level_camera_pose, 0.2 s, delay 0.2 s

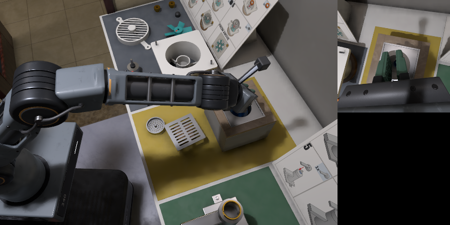R 172 640 424, 56 70 44, 63 -1 -78, 13. Camera 816, -4 87 50, 100 5 0
R543660356556570544563499422013

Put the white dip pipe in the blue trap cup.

R543670356556570544563499422017
